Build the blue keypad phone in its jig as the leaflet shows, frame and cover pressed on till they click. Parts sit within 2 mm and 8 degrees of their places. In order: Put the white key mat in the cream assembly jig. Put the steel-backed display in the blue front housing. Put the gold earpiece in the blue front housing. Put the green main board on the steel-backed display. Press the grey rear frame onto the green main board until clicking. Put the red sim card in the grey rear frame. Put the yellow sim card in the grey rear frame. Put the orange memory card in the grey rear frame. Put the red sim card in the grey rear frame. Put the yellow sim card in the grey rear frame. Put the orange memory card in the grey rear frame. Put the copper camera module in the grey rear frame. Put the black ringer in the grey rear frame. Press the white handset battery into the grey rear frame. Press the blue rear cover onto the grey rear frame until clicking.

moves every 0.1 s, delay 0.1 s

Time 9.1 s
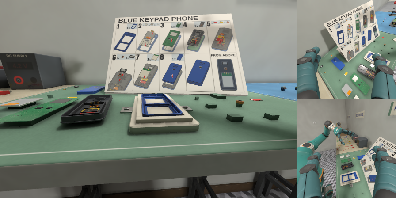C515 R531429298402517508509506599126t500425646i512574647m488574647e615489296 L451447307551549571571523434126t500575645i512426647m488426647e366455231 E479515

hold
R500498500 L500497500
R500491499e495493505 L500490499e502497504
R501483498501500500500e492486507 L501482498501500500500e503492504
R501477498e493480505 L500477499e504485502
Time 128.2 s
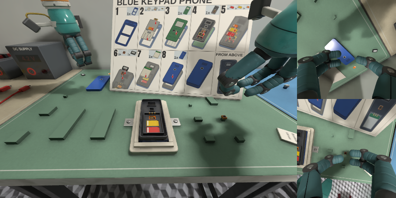C534 R551527297497594533597495522012t500485629i512514631m488514631e620467248 L448526346501600510422494563030t500528629i512481631m488481631e392470291 E517534

L506501543501458496500t500493500
L508506538499462496500
L509510533498466497500t500495500
L510513524497471499500t500499499i500502499m500502499
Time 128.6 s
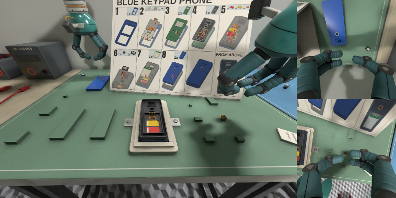C534 R551527297498594533597495522012t500485629i512514631m488514631e620467248 L450527365501600509400500505020t500521629i512483631m488483630e405474300 E517534

L511514516497475499500t500496498i500505498m500505498
L510515511497478499500t500499500i500501500m500501500
L509515508498481500500t500499501i500498501m500498501
L507513504498486500500m500497501
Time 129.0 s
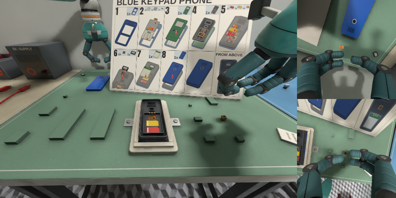C534 R551527297497594533597495522012t500485629i512514631m488514631e620467248 L454533373500600504406502465014t500517628i512486630m488486629e419477305 E517534

L505510502498490500500
L504507501499493500500
L503505500500494500500
L502504500499495500500
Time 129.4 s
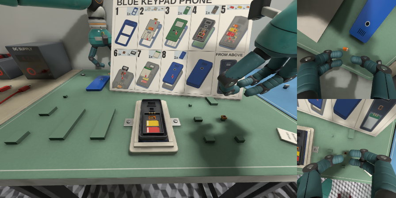C534 R551527297497594533597495522012t500485629i512514631m488514631e620467248 L457538374500600501414501449017t500518630i512484631m488483630e424479306 E517534

L502503500499497500500
L502503500500498500500
L501503500500498500500
L501502500499498500500
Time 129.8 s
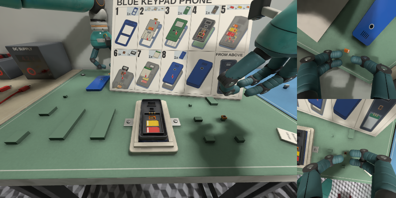C534 R551527297497594533597495522012t500485629i512514631m488514631e620467247 L458539374500600501417500445017t500518630i512484631m488483630e426480307 E517534

hold
L501500500500499500500
hold
hold
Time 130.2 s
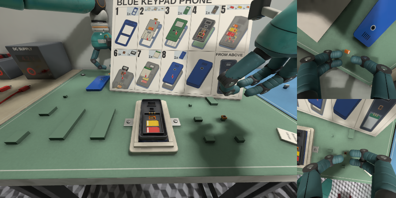C534 R551527297497594533597495522012t500485629i512514631m488514631e620467247 L458540374500600500418500443017t500518630i512484631m488483630e427480307 E517534

hold
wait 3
L499507500500501500500
L498514500500502500500
L499516500500502500500
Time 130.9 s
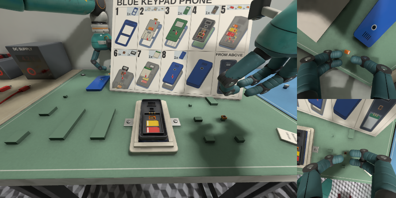C534 R551527297497594533597495522012t500485629i512514631m488514631e620467248 L458541374500600500418500443017t500518630i512484631m488483630e427480307 E517534

L499513500
L500507500500501500500
L500502500
hold
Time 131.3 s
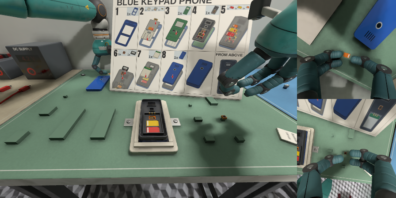C534 R551527297497594533597495522012t500485629i512514631m488514631e620467248 L457546374500600500417500445017t500518629i512484630m488483630e427482306 E517534

hold
Lm500500501
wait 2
Lt500495500i500505500m500505500
hold
Li500505500
Lt500497500i500505500m500504500
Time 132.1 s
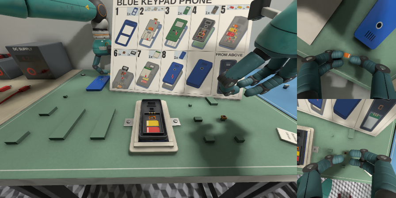C534 R551527297497594533597495522012t500485629i512514631m488514631e620467248 L458546374500600500417500445010t500514629i512487630m488487630e427482306 E517534

Lt500502500i500499500m500504500
Lm500504501
Lm500504501
Lm500504500
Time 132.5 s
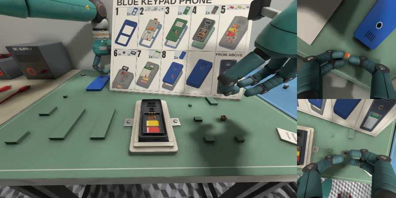C534 R551527297497594533597495522012t500485629i512514631m488514631e620467248 L458546374500600500417500445008t500514629i512487630m488491630e427482306 E517534

Lt500498500i500501500m500499500
Lt500496499i500503499m500500499
hold
Lt500497499m500501500
Li500503499
hold
Lt500497499
L500498500
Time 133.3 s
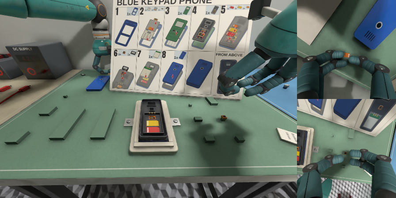C534 R551527297497594533597495522012t500485629i512514631m488514631e620467248 L457546374500600500417500445006t500513629i512487630m488494630e427482306 E517534

L500492500
L500486500501502500500
L499483500503506500500
L494483500507514500500i500505499m500501500
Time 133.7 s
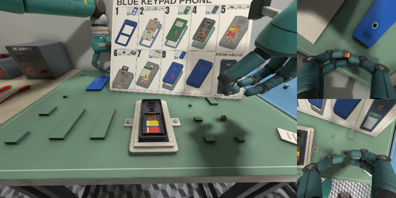C534 R551527297497594533597495522012t500485629i512514631m488514631e620467247 L458543374500600500416500446005t500513629i512487631m488494630e426481306 E517534

L489484500511525501500
L484485500514533503500
L479486501515536505500
L477488498514538508500
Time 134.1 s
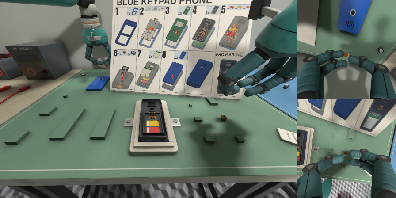C534 R551527297497594533597495522012t500485629i512514631m488514631e620467247 L453535375500599516402503478005t500513629i512487632m488495630e413478303 E517534

L477490491512539511500t500496499i500505497m500501500
L481493484509539512500
L488496477506538513500
L493498473503539515500
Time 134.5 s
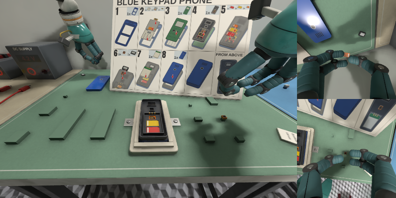C534 R551527297497594533597495522012t500485629i512514631m488514631e620467247 L444531371500594534407487535004t500513630i512487632m488496630e397474294 E517534

L495499472501539515500
L496500471499539515500
L497501471498539515500
L497500471498539515500e488484488
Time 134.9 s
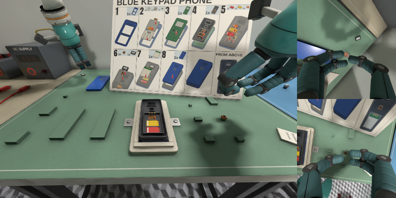C534 R551527297497594533597495522012t500485629i512514631m488514631e620467247 L441530359499593537448468579004t500512630i512487632m488496629e388468287 E517534

L497500471498539515500
L498500472498540515500
L500501472498540514500
L503500472498539514500
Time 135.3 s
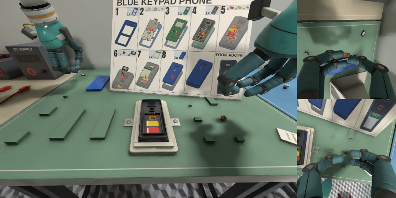C534 R551527297497594533597495522012t500485629i512514631m488514631e620467247 L440530346499594535510466593004t500512630i512487632m488496629e383462282 E517534

L505500471498540514500
L508501472499540513500
L511501474499540512500
L514501475498540512500
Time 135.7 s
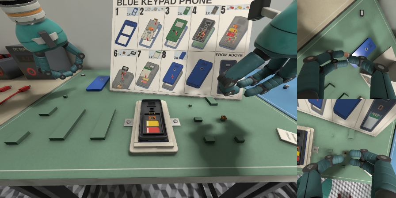C534 R551527297497594533597495522012t500485629i512514631m488514631e620467247 L443531332500594533573477564004t500512630i512487632m488496629e380459278 E517534

L516500477498540512500t500497498i500506496e504497504
L519501479498540511500
L522501481499540511500
L523502483499541511500
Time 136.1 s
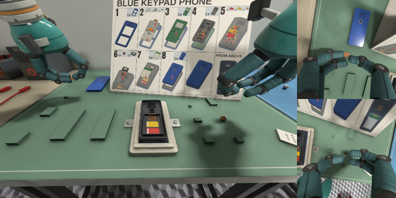C534 R551527297497594533597495522012t500485629i512514631m488514631e620467247 L451531322502595530599495510004t500513630i512487631m488496629e381459279 E517534

L524500486500541510500
L525501486500540509500
L526502487501540509500
L526501488501541509500e516504516
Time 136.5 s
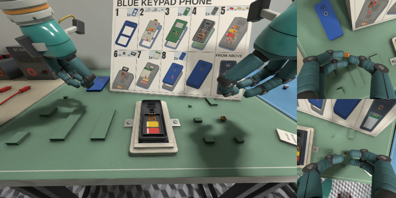C534 R551527297497594533597495522012t500485629i512514631m488514631e620467247 L461532316505596528590508457004t500513630i512487631m488496629e386462285 E517534

L526501488502541509500
L526501488502541508500
L526501488502541508500
L526501488503541508500
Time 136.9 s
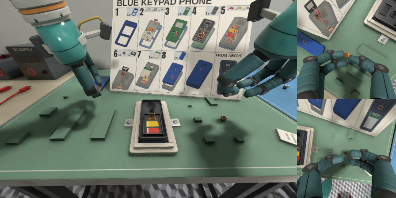C534 R551527297497594533597495522012t500485629i512514631m488514631e620467247 L474532310510596526539521410004t500513630i512487631m488496629e394465292 E517534

L526501488504540508500
L526501488503541508500
L526501488502541509500e526498516
L526501488500540509500
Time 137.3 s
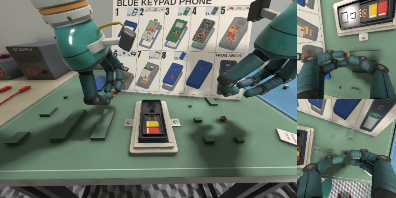C534 R551527297497594533597495522012t500485629i512514631m488514631e620467247 L484533305513596524485526405004t500513630i512487631m488496629e403467299 E517534

L526501489499540510500
L526500489497541510500
L526501488495541510500
L525501489494539509500
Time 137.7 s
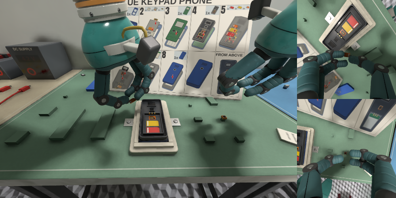C534 R551527297497594533597495522012t500485629i512514631m488514631e620467247 L496533300511598515429518432004t500513630i512487631m488496629e417465306 E517534

L523501490493536509500
L518504493494530508500
L512509496496520505500
L505510498497511502500
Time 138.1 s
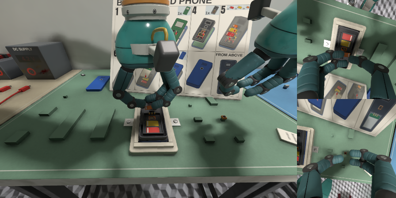C534 R551527297497594533597495522012t500485629i512514631m488514631e620467247 L505534296502600502403502477004t500513630i512487631m488496629e432465309 E517534

L501505499
hold
hold
hold
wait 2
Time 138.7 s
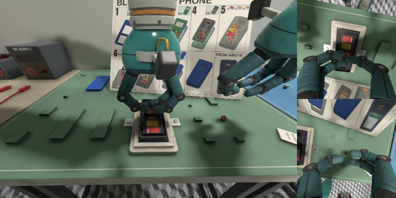C534 R551527297497594533597495522012t500485629i512514631m488514631e620467247 L507536295500600500401500487004t500513630i512487631m488496629e435467310 E517534

hold
L501504501
L502508502
L502509502500499500500
L502507502
hold
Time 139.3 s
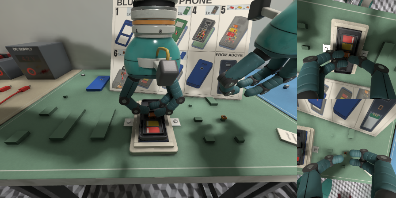C534 R551527297497594533597495522012t500485629i512514631m488514631e620467247 L507539296500600500401500486004t500513630i512487631m488496629e435469310 E517534

L500501500i500505498
hold
hold
hold
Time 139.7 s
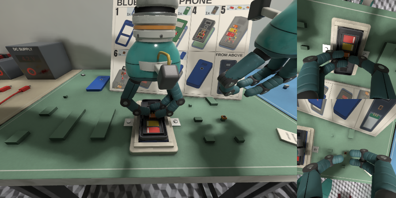C534 R551527297497594533597495522012t500485629i512514631m488514631e620467247 L508540296500600500401500486004t500513630i512487631m488496629e436469310 E517534

hold
hold
Lt500498499i500503499
Lt500501500i500501500
Lt500502500i500498500m500498500
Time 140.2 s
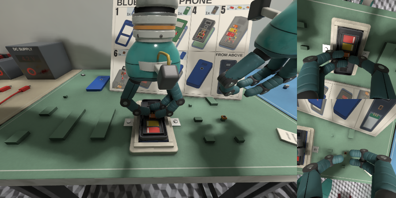C534 R551527297497594533597495522012t500485629i512514631m488514631e620467247 L507540296500600500401500486004t500513630i512487632m488496629e435469310 E517534

Lt500503500i500497500m500497500
Lt500504500i500495500m500495500
Lt500506500i500494500m500490500
Li500494500m500491501
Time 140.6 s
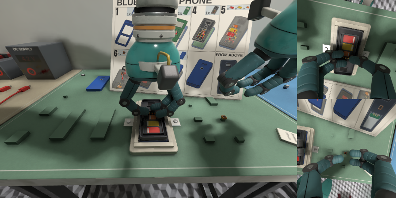C534 R551527297497594533597495522012t500485629i512514631m488514631e620467247 L507540296500600500401500486009t500515629i512485631m488493629e435469310 E517534

Lt500504500i500495500m500493501
Lt500501500i500496500
hold
hold
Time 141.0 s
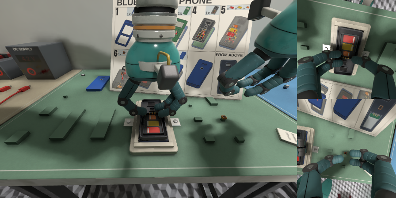C534 R551527297497594533597495522012t500485629i512514631m488514631e620467247 L508540296500600500401500486020t500520629i512480630m488485630e435469310 E517534

Lt500498500i500502500
Lt500497500i500501500m500501500
Lt500493498i500504499m500504499
Lt500491496i500506497m500507497
L500497500500498500500t500497501i500502502m500502502
L499491500500494500500t500520517i500480516m500478516
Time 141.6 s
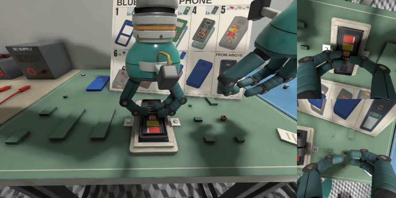C534 R551527297497594533597495522012t500485629i512514631m488514631e620467247 L507540296500600500401500486011t500513627i512483629m488487629e435469310 E517534

L498487500500485500500t500550522i500452520m500448520
L497489500500473500500t500555514i500451513m500446513
L495495501500465500500t500548501i500460502m500457502e495495499
L493495503500461500500t500523496i500480497m500474496
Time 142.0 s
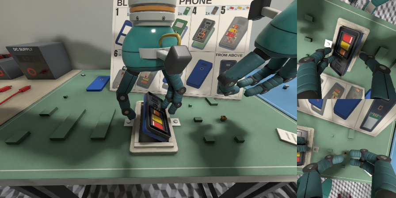C534 R551527297497594533597495522012t500485629i512514631m488514631e620467247 L507535296501600500407500463088t500553649i512445650m488450650e434467310 E517534

L491493502501459500500i500491498m500490497
L490495501500459500500i500497499m500497499
L491495502500459500500
L491495502500459500500
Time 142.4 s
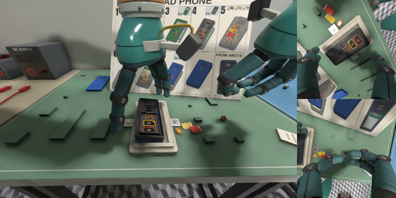C534 R551527297497594533597495522012t500485629i512514631m488514631e620467247 L503533297501600501445501417126t500576645i512426647m488426647e430466309 E517534

L491496502500459500500
L490497502500460500500
L489498502500460500500
L489499502500459500500t500499500e490497498
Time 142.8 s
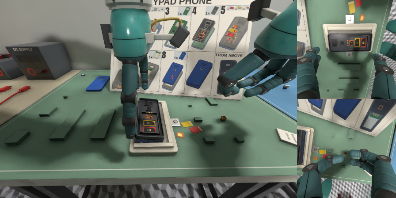C534 R551527297497594533597495522012t500485629i512514631m488514631e620467247 L499531298501600501504501400126t500576645i512426647m488426647e425466308 E517534

L490501502499459500500e490497498
L490501502499459500500e490500497
L490501502500460501500e490501496
L490503502500461501500e491502496
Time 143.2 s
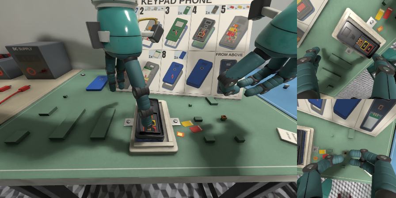C534 R551527297497594533597495522012t500485629i512514631m488514631e620467247 L494531298501600500561500421126t500575645i512426647m488426647e420465307 E517534

L492503502500465500500e492502497
L493503501500473500500
L495501501500481500500
L497500501500486500500
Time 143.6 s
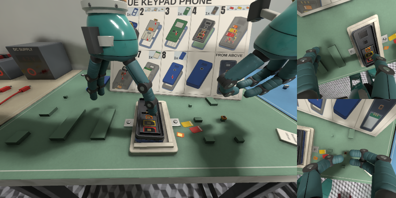C534 R551527297497594533597495522012t500485629i512514631m488514631e620467247 L491532299500600500591500458126t500575645i512426647m488426647e417466305 E517534

L498501500500491500500
hold
hold
hold
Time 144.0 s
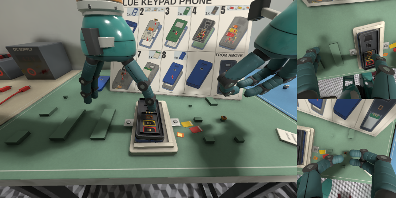C534 R551527297497594533597495522012t500485629i512514631m488514631e620467247 L489533299500600500597500475126t500575645i512426647m488426647e416466305 E517534

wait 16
L500507500
L500513501
L500513500
L500510499
